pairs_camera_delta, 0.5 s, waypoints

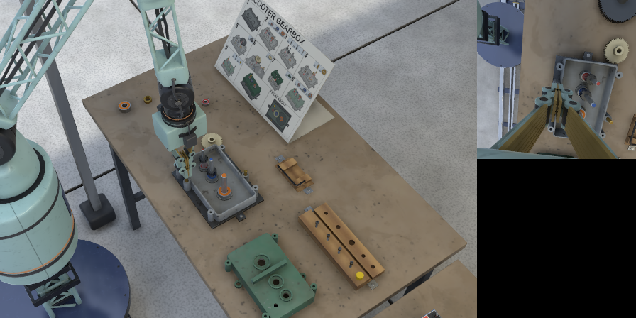R -151 30 1789, 0 60 80, 84 -44 33, 0. Camera 1547, 0 -60 -80

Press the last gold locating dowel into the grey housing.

position x=+0 y=+10 z=+13 rotation rx=-0.3 ry=+0.0 rz=+0.0
